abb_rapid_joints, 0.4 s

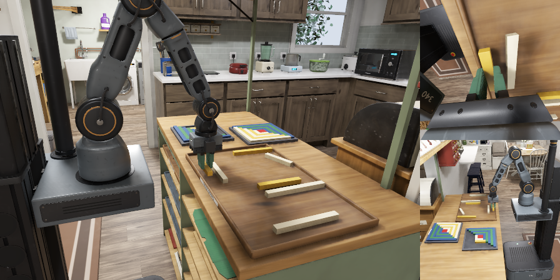R joints -1 16 138 0 26 91, 378 4 52, 0 0 -100, 100 -1 0, 17. Torso joints 511. Base. Camera 103 -757 435, 33 88 -35, 94 -35 2
MoveAbsJ [-0.7,15.6,137.9,0.4,25.6,90.8], vmax, fine, tool0;
g_MoveTo 16.6;
Set_torso [511.5];
Set_base [0.0,0.0,0.0];

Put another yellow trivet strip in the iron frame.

MoveAbsJ [-13.1,16.7,129.9,0.0,32.6,103.4], vmax, fine, tool0;
g_MoveTo 0.0;
